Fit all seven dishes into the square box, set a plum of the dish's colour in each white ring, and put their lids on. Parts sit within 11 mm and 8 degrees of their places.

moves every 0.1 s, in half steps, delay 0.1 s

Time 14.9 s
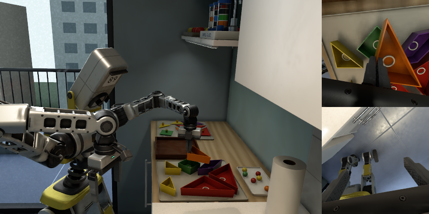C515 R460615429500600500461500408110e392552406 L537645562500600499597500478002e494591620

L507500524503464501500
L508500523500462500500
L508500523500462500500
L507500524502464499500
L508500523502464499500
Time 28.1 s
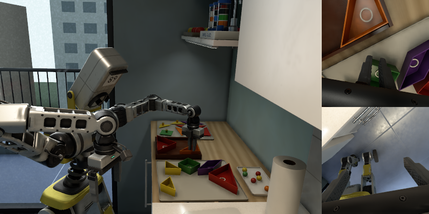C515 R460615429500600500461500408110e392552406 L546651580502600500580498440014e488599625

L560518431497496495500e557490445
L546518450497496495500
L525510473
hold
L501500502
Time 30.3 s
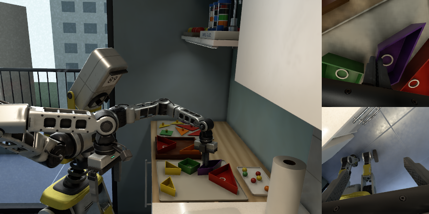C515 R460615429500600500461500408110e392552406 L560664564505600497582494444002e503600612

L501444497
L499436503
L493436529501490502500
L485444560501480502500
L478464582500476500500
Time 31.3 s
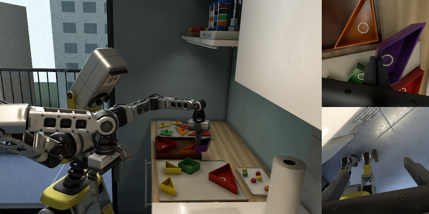C515 R460615429500600500461500408110e392552406 L553645592505600498595495468002e486598627

L473502600500476500500
L473504600500474500500
L475510599500474500500
L477514595502476499500
L478516579502480499500
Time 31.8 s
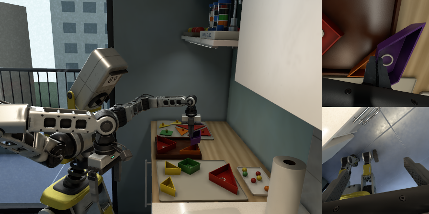C515 R460615429500600500461500408110e392552406 L545646619505600499599495491002e472601634

Re500498500 L484516559500484500500e478512507
L492510532
hold
L500500500502500499500
hold
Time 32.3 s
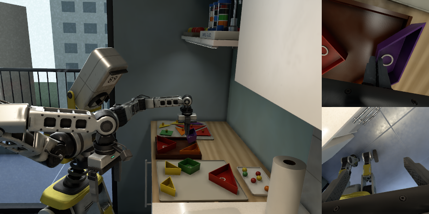C515 R460615429500600500461500408110e392552406 L542649633505600500600495503002e467603635

L500498500
hold
hold
L502514499498500501500
L502532499
L500548500497500499500
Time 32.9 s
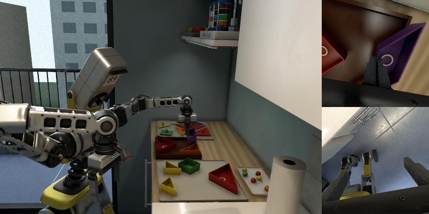C515 R460615429500600500461500408110e392552406 L542650633505600500600495503002e467603635

L500552500
L500540500
L499526498
L499514498
L500506500500500500512
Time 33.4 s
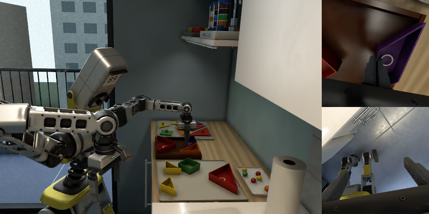C515 R460615429500600500461500408110e392552406 L542662633505600499600495503002e467602636

hold
hold
hold
hold
hold
L500472500
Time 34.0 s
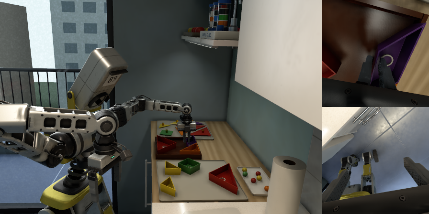C515 R460615429500600500461500408110e392552406 L542662633505600499600495503014e467602636

L501448494
L507446464500492500500
L518458430501486502500
L525476408501482502500
L525492401500482500500
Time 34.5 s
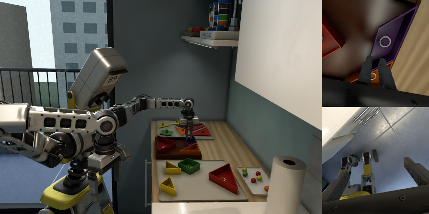C515 R460615429500600500461500408110e392552406 L545651622505600500599495510014e470602635

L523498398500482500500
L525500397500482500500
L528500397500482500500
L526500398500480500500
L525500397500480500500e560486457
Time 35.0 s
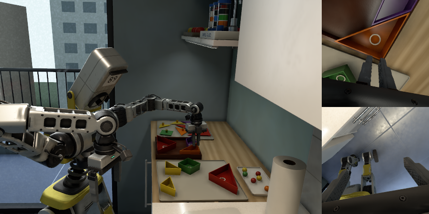C515 R460615429500600500461500408110e392552406 L552651594504600501596495527014e484599628

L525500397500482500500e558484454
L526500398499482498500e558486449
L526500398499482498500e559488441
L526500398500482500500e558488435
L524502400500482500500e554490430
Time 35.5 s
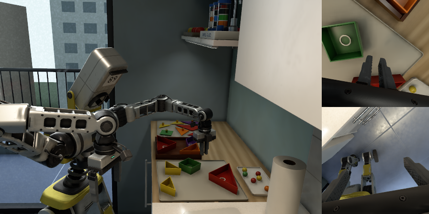C515 R460615429500600500461500408110e392552406 L559651566504600502590495544014e501596615

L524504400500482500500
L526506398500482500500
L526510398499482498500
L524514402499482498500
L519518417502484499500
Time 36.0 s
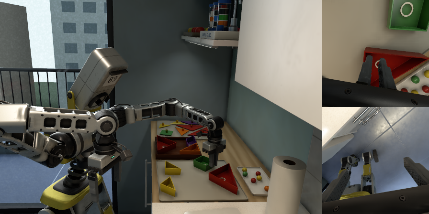C515 R460615429500600500461500408110e392552406 L566653538504600503581495559014e515594593

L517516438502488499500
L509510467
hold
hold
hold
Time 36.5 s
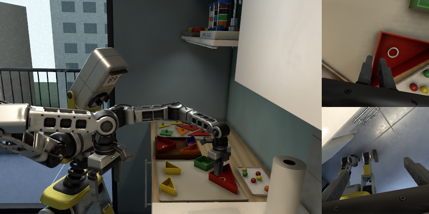C515 R460615429500600500461500408110e392552406 L568655527504600504576494564014e519596579

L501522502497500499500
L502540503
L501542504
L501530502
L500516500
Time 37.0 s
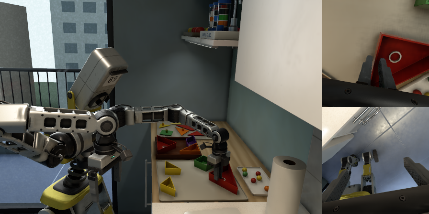C515 R460615429500600500461500408110e392552406 L569663528504600503576495564014e519599580

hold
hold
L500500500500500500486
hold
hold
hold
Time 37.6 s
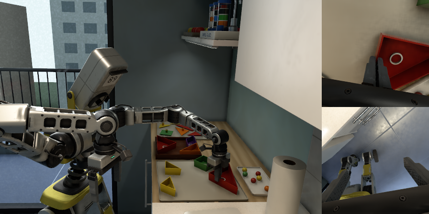C515 R460615429500600500461500408110e392552406 L569664528504600503576495564002e519600579

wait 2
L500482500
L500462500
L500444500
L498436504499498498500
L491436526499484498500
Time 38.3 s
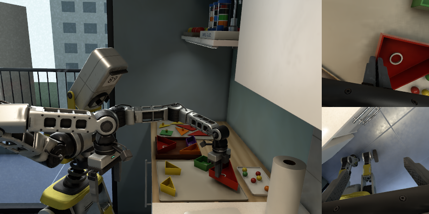C515 R460615429500600500461500408110e392552406 L569657528504600503576495564002e519597580

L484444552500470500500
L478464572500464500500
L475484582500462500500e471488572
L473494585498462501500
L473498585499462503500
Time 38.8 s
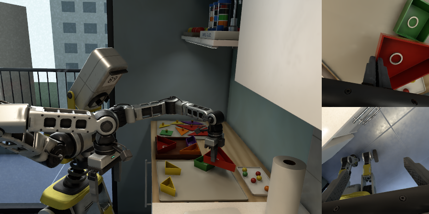C515 R460615429500600500461500408110e392552406 L564645542504600503557495582002e514591594

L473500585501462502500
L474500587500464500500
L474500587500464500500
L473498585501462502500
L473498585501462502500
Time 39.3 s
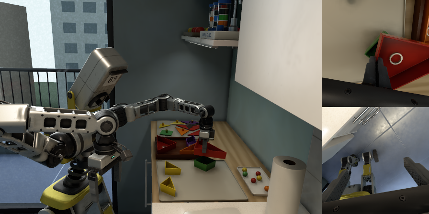C515 R460615429500600500461500408110e392552406 L557645566502600503524497597002e502594613

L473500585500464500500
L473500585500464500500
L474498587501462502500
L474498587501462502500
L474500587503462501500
